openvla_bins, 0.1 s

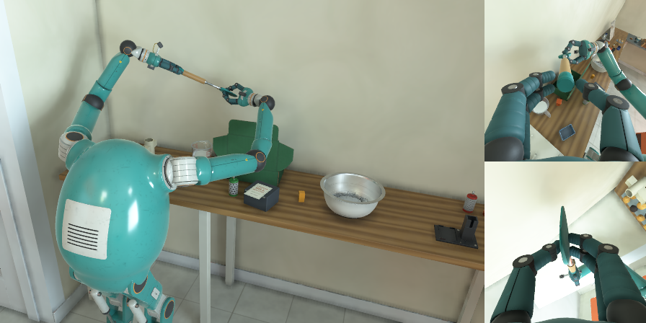R -70 -329 2009, -76 -31 57, -42 91 -6, 4, tips 0 -10 145, 12 10 146, -12 11 146. L -288 -410 1925, 87 33 35, 26 31 -92, 32, tips 0 25 146, 12 -23 147, -12 -24 147. Base. Camera 1027, 3 -89 -45

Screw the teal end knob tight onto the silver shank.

128 128 128 128 128 128 0 128 128 128 128 128 128 128 128 128 128 128 128 92 114 114 65 128 128 128 128 128 128 128 128 128 128 128 128
